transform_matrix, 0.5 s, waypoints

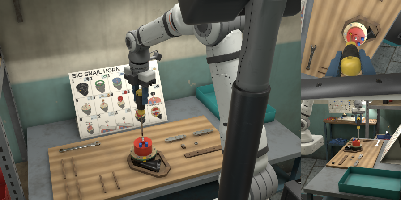R 540 121 1145, 0 -1 -100, -89 -46 0, 31. Base. Camera -400 420 1704, 82 -29 -50, -34 -94 -1
matrix: 0.460 -0.888 -0.001 0.540 -0.888 -0.460 -0.006 0.121 0.005 0.004 -1.000 1.145; gripper: 0.031
base: 0.000 0.000 0.000

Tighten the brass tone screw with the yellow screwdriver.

matrix: 0.577 -0.817 -0.001 0.540 -0.817 -0.577 -0.007 0.121 0.005 0.004 -1.000 1.135; gripper: 0.022
